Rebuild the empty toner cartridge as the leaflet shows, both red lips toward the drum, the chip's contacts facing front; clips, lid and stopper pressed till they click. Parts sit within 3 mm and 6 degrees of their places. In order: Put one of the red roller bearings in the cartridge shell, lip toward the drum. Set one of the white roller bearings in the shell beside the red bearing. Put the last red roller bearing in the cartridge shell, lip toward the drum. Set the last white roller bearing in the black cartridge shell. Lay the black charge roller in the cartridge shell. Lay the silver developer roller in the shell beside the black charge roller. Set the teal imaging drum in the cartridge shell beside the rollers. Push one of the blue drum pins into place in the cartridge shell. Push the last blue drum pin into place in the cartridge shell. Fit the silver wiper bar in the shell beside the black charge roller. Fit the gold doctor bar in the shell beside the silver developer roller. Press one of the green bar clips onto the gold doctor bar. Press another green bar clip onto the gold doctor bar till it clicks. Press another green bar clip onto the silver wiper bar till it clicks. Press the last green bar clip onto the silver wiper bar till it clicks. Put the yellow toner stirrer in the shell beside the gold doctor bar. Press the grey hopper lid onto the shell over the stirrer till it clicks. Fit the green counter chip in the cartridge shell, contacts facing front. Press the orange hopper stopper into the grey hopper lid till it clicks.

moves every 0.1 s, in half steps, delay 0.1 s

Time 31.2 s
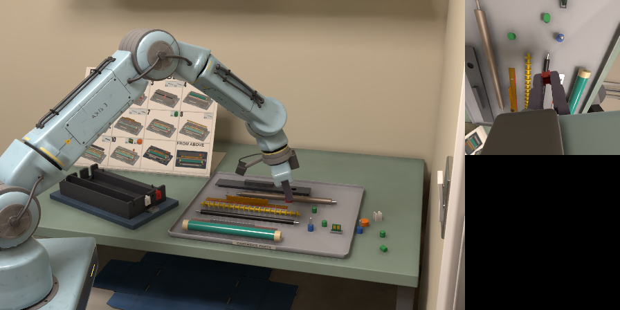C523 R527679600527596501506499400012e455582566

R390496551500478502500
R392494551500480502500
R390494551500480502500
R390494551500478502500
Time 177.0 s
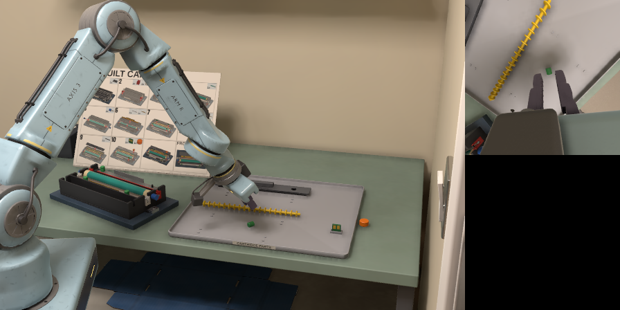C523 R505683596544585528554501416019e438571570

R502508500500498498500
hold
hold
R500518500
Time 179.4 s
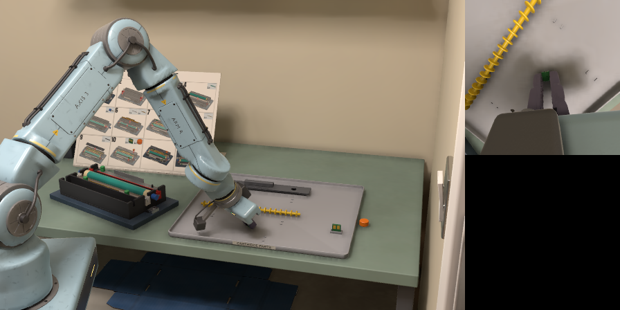C523 R506695596545584531557499418011e442581577

Re525488467
Re523490470
Re521492472
Re520494474
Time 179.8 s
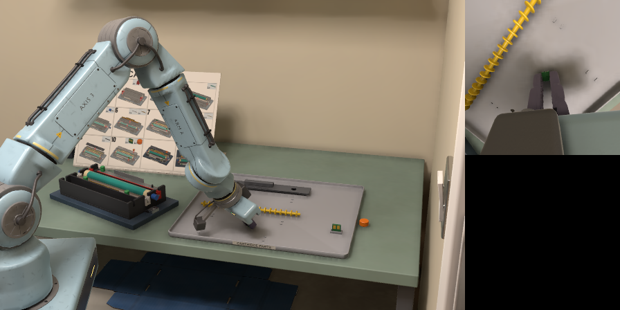C523 R506695596544584531558499418011e447579570

Re520494476
Re520494476
R502496500e516494476
R500478500e502482476
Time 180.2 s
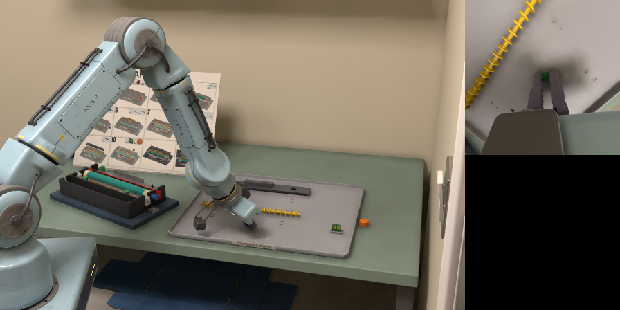C523 R506695596544584531557500418011e450578567

R496458500500500502500
R481448510504506516500
R462448522507512531500
R445458531508516543500
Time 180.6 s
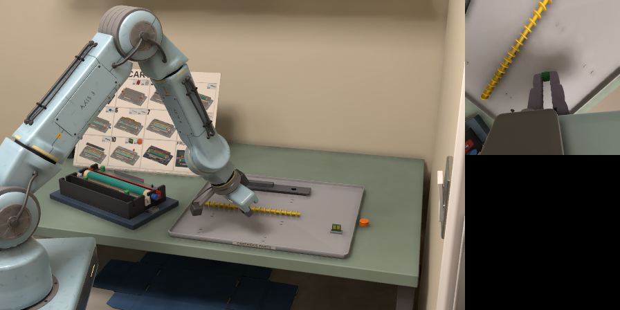C523 R502685598536588531553508416011e450569555

R433472539509520551500
R430482543508524558500
R426486543506524562500
R424490544504524562500
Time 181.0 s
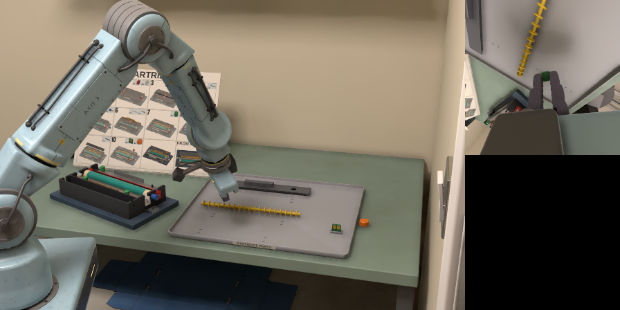C523 R489680606508594532533528410011e455568546

R422492544500524562500
R424492546498522560500
R424492546494522561500
R424492544490524563500
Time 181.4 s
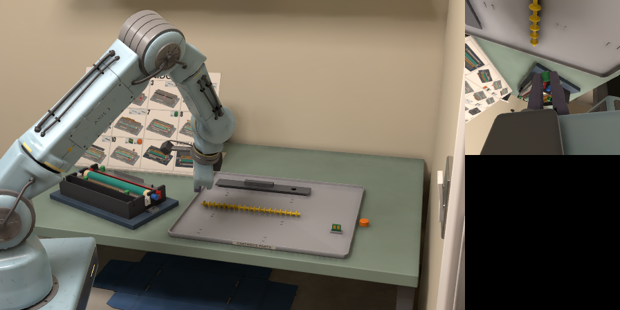C523 R470677616467588533498535406011e463575544

R422492546488522563500
R426492543488520559500
R428496541485518558500
R435502536483514554500
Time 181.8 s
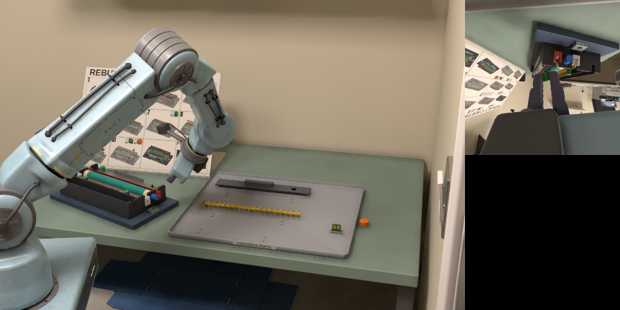C523 R454675626436570533470517406011e468585550

R447506533484510546500
R462516522489506531500
R479524512494504519500
R492518505
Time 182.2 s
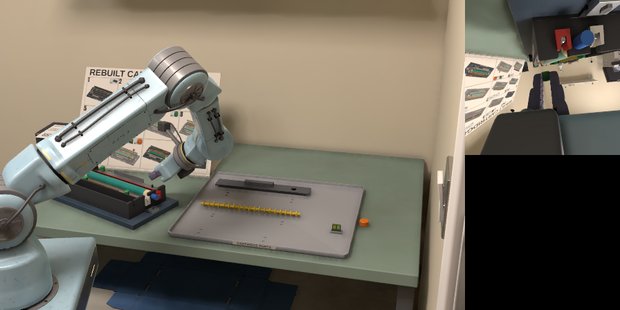C523 R445678631422554531463500407011e472595556

hold
R498500500
hold
hold
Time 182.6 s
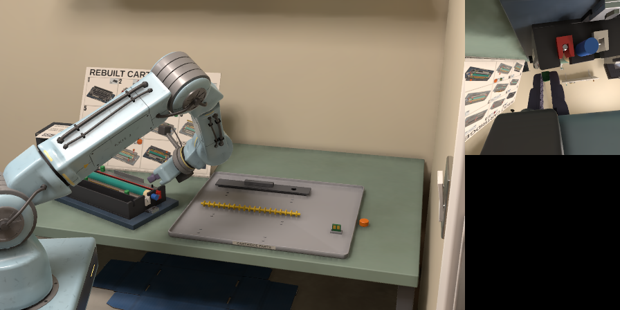C523 R445679631422554531463500407011e472596556

R500504500
R500508500498500498500
R500510500
R500510500500500498500
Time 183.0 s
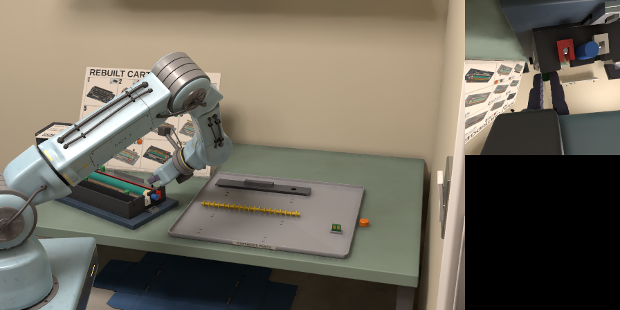C523 R444680631422555531463499407011e472596557

R500512500
R500512500
R500516500
R500524500
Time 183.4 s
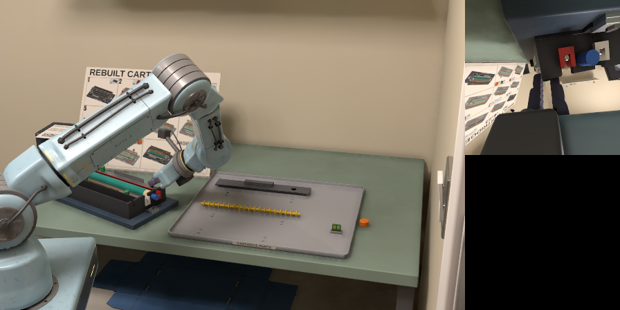C523 R445682631422555531463500407011e472597557

R498522500
R500530500
R498532500
R498528500
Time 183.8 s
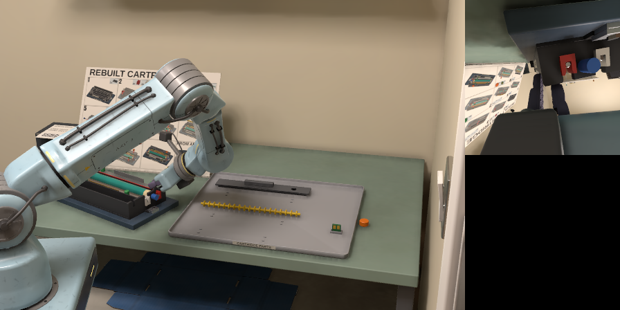C523 R445683631421553531463500407011e474599557

R498518500
R498508500
R498504500
hold
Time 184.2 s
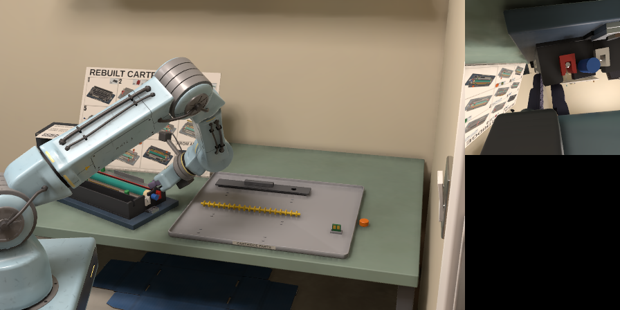C523 R445683631422554531463500407011e473598557

hold
R498502500500500498510
R498500500500500498505
hold
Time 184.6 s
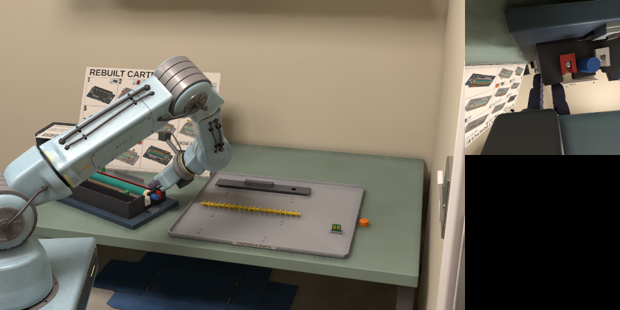C523 R445683631423555531463500407018e472598557

hold
hold
hold
R498486500
R500470500
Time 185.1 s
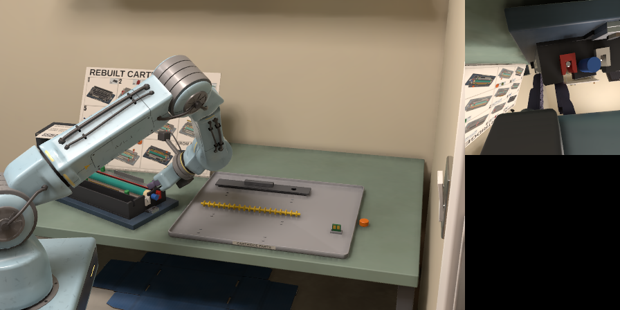C523 R445683631423555531463500407016e472597557

R510452497497500494500
R528444495494500484508
R555460491489498465500
R581484484483496449500
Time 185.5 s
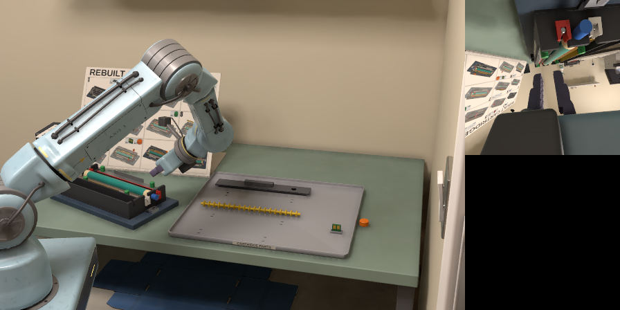C523 R451673630431567528463501407024e465586556

R595500483480494442500
R601508480480494440500
R599514480480494442500
R601518480478494440500
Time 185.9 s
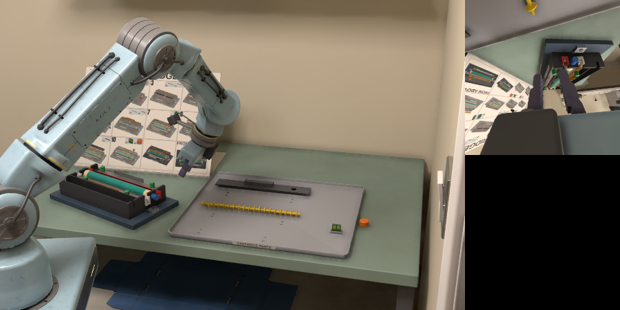C523 R472674626466593513469502405024e455578562

R591524483481494446500
R573530487484496455500
R549534491489498471500
R524534496494498484500
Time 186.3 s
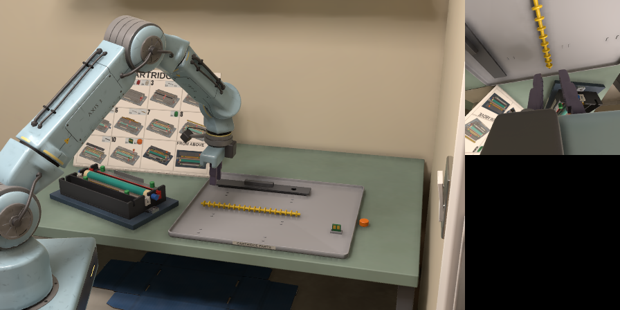C523 R488680623497600501472500404024e449579569

R510524497
hold
hold
hold
R516506494
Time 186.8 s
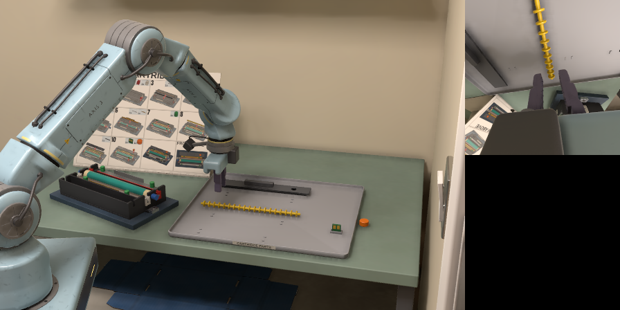C523 R489683622499600500473500404024e450581571

R533514489498500500500
R549522485
R557526482
R560526480
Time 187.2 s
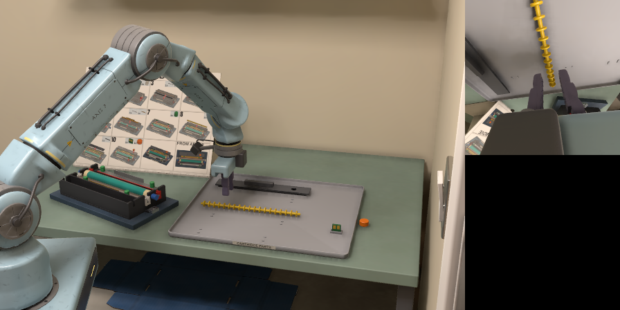C523 R497686620499600499473499404024e455586570

R555526483
R535528489
R517528492
R504522496
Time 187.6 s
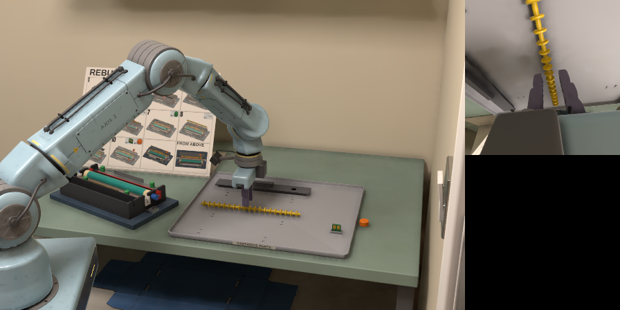C523 R507692617499600499473499404024e461593570

R498518496
hold
R500504498
hold
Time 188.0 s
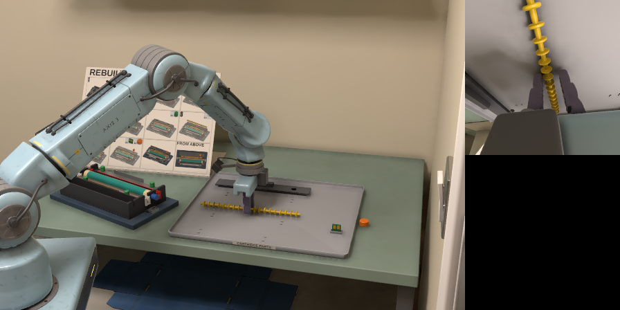C523 R507695616499600499473499404024e461594570

R500500500498500500486
hold
R500500502500500500500
hold
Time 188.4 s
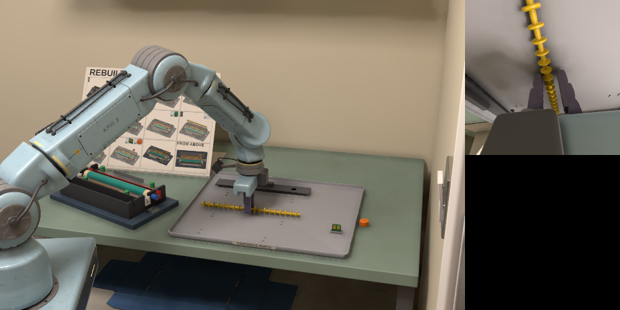C523 R507695616499600499473498404015e461594570

R500500500
hold
R500500500500500500494
hold
hold
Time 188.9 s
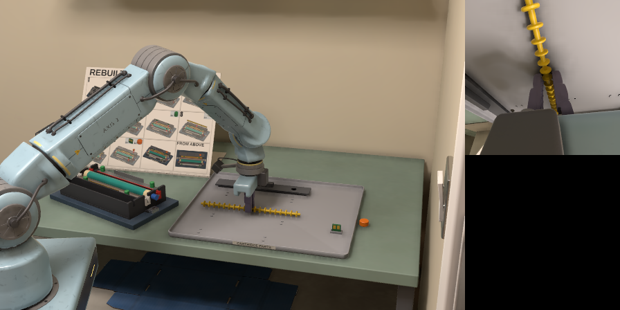C523 R507695616499600499473499404015e461594570

R500500500500500500504
hold
hold
R500478500
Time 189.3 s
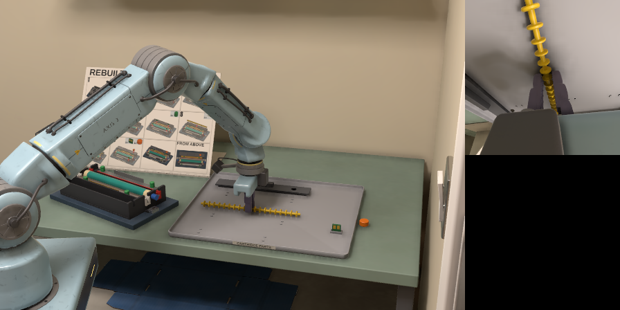C523 R507695616499600499473499404015e461594570

R496454500
R478434500500502500500
R454426502500506500500
R420436506500510500500
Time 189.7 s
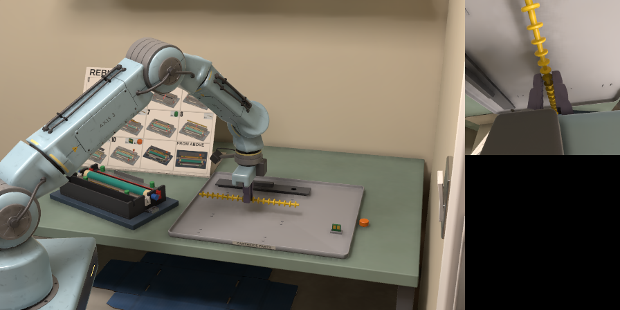C523 R504685616499600499471499404015e455584568

R394456510500512500500e437434494
R385474511500512500500
R380482510500512500500
R378488510500512500500
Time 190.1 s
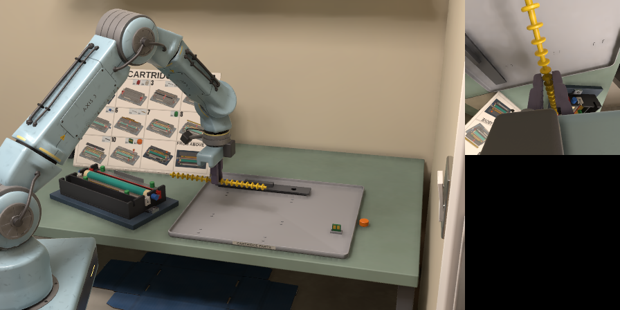C523 R480675618500600499463499407015e440571567

R379490512500514502500
R381490512500514502500
R380490510500512500500
R378490510500512500500
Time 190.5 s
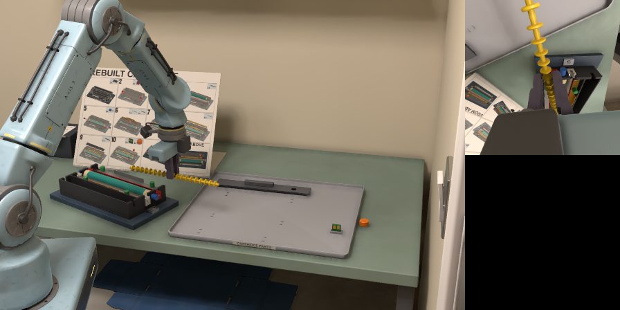C523 R453673621500600499453499412015e424563569

R380490510500512500500
R381492512500512500500
R381498512500514500500
R396514510500512500500
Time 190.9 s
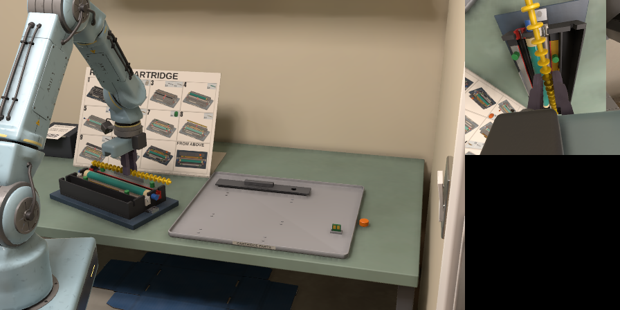C523 R427671623501600500445500416015e408559570

R418530506500508502500
R452538505500504502500
R482534502500502500500
R496520500
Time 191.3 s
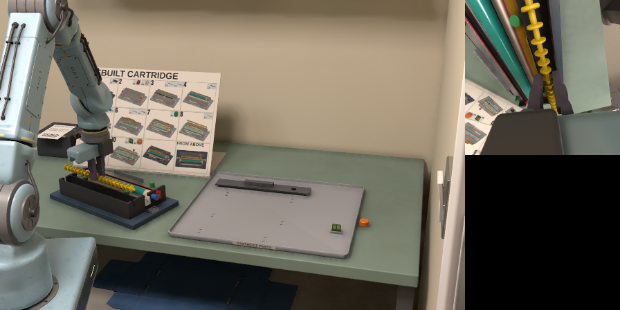C523 R412677624500600499441500420015e403562575

hold
R500500500
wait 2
R500502500
R500504500498500502500
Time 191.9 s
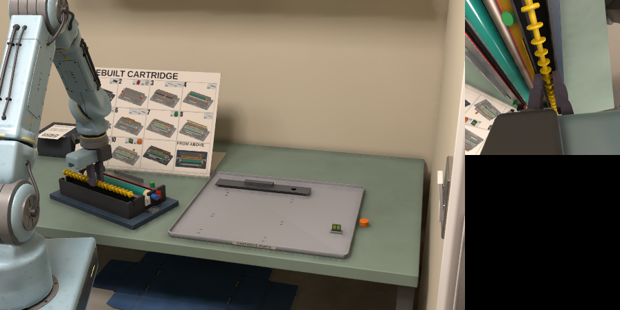C523 R412679624500600499440500420015e403562575

R500506500
R502506500
R502506500
R500506500
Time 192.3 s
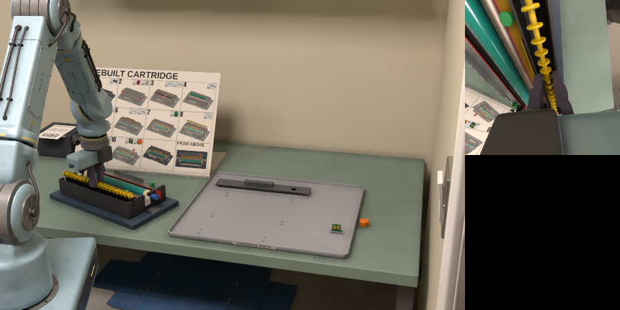C523 R412680624499600499440499420015e403563576

R500508500
R500508500
R500506500
R500502500
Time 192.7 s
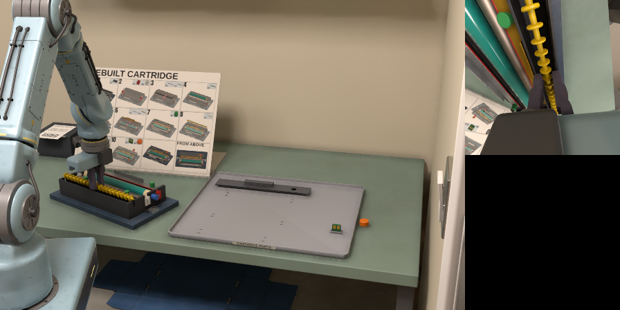C523 R412682624499600499440498420015e404564577

hold
hold
R500500500500500500510
R500500500500500500506
hold
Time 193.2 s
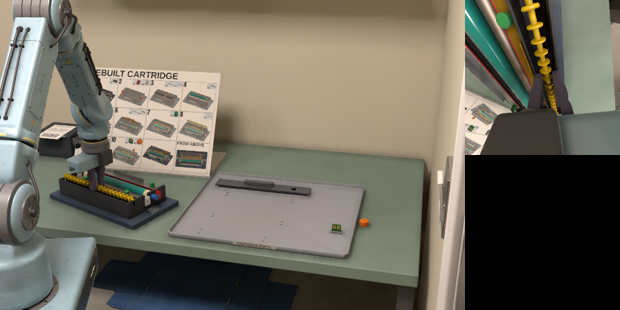C523 R412682624499600499440499420017e403564577

hold
hold
hold
R500486502
R502470502
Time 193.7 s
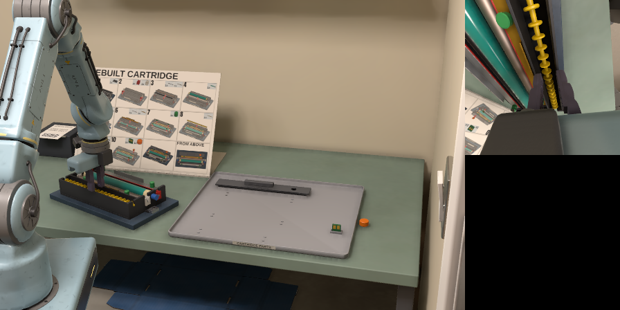C523 R412682624499600499440498420021e403564577

R510454503500498500500
R527446509500496498500
R558456522499492494500
R588476534497488492500
